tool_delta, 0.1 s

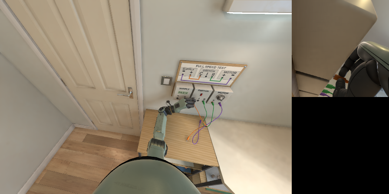R 387 577 517, 100 7 6, 8 -97 -21, 0, tips 22 44 128, 24 68 131, 8 54 76, -14 52 67. Base. Camera 854, 0 70 71, 100 0 0

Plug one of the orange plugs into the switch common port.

R501500499500500500500t502513494i502488493m500500501r500500500 B500500500
